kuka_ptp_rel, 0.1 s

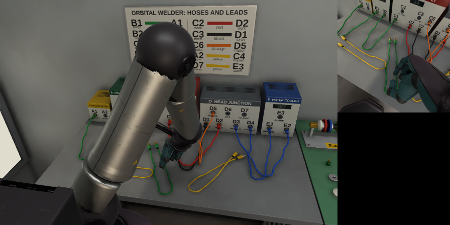R joints 57 31 33 123 41 25 -64, 416 -52 113, -23 39 -89, 97 13 -19, 5, tips 18 32 106, 18 61 107, 6 43 74, -10 40 65, -21 39 59. Torso joints 692. Base. Camera -269 -260 761, 83 21 -53, 21 -98 -5

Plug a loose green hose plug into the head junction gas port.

PTP_REL {A1 -6.77, A2 0.30, A3 -4.51, A4 -2.14, A5 -0.67, A6 -1.59, A7 10.45}
GRIP(7.0)
SET_thumb({thumb_x 0.3, thumb_y 1.3, thumb_z 0.8})
SET_little({little_x -0.3, little_y 0.0, little_z 1.5})
